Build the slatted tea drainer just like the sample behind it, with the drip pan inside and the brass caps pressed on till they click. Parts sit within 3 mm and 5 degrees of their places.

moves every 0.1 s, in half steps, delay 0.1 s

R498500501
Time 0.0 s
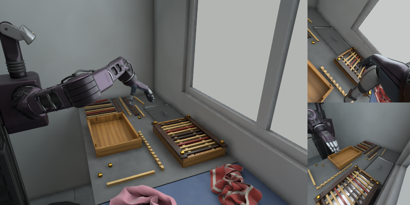C522 R484592475500600500586500551080t513490603i518589604m503590605r489590602l476588586e447551397

hold
Ri501500500r500491501l500498501
Rm501500500r500464495l502480506
Ri502500500m502500500r502446473l505455497
Rr502455456l506448474
Rl504465460
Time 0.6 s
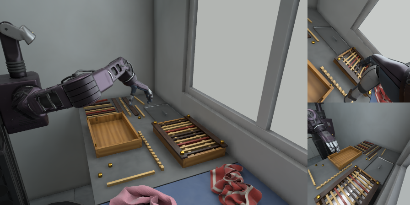C522 R484592475500600500586500551080t513490603i519589604m504590605r489556597l478568591e447551397

hold
Rl500499486
Rr500500498l501500498
Rr500500498l500500498 B503502500
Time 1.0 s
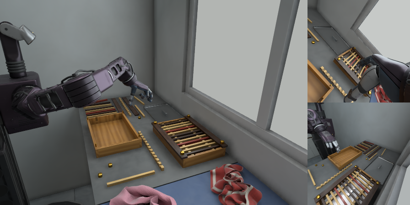C522 R484592475500600500586500551080t513489603i520589604m505590605r491533559l482533552e447551397

Rl501500498 B511507500
Rr500500498 B521514500
Rr500500498l500500499 B531521500
B540526500
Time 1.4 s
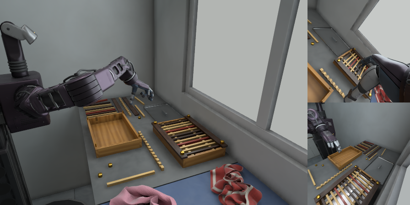C522 R485592479500600501586500551080t513489603i520589604m505590605r491533557l482532551e450551402

B548531500
B552533500
B554535500
R498498501 B554535500
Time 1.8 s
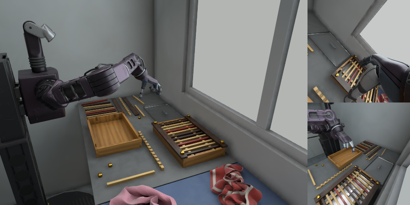C522 R496592501500600500586500551080t513489603i520589604m505590605r491533556l482532550e460551423

B552535500
B547531500
B541527500
B533521501
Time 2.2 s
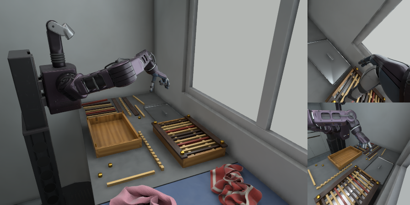C522 R508592525500600500586500551080t513489603i520589604m505590605r491533556l482532550e471551446

B523515500
B512508500
hold
hold
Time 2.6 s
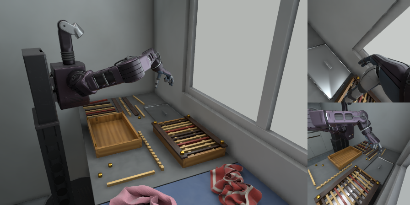C522 R513592537500600500586500551080t513489603i520589604m505590605r491533556l482532550e476551458

hold
hold
hold
hold
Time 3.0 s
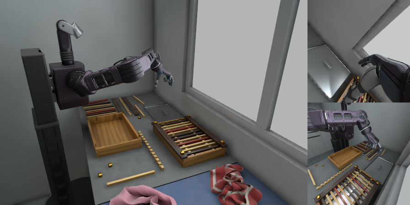C522 R513592536500600500586500551080t513489603i520589604m505590605r491533556l482532550e477551458

hold
hold
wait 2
R498500501e500496497
Re502494499
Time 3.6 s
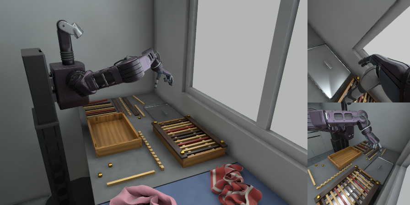C522 R513592536500600500586500551080t513489603i520589604m505590605r491533556l482532550e477551458

Re502490499
Re502490499
Re503486498
Re503484498
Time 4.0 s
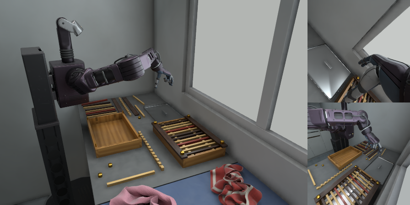C522 R513592536500600500586500552080t513489603i520589604m505590605r491533556l482532550e477549458

Re503482498
Re503482498
R498500501e504478499
Re504476499
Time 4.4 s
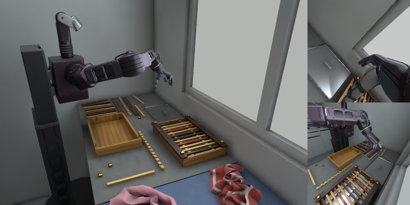C522 R513592536500600500586500551080t513489603i520589604m505590605r491533556l482532550e478545458

Re504476499
Re506476501
R497500502e506474501
Re506474501
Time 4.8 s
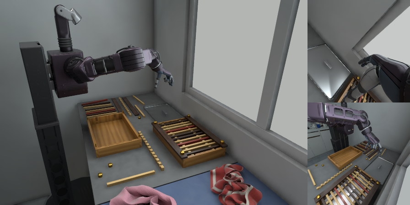C522 R513592536500600500586500551080t513489603i520589604m505590605r491533556l482532550e479540458

Re506474501
Re506474501
Re507474503
Re507472503
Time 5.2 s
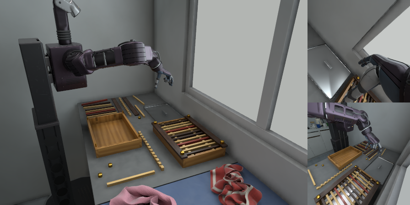C522 R513592536500600500586500551080t513489603i520589604m505590605r491533556l482532550e480535459

Re506472505
Re505474504
Re505476504
Re505476504
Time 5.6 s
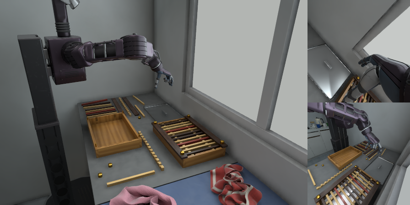C522 R513592536500600500586500552080t513489603i520589604m505590605r491533556l482532550e481529460

Re506476505
Re506474505
Re506472505
Re506472508
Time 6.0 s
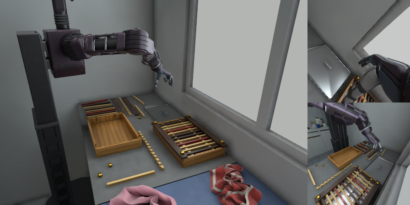C522 R513592536500600500586500551080t513489603i520589604m505590605r491533556l482532550e483525461

Re505478507
R498498501e505482504
Re505480507
Re506478508
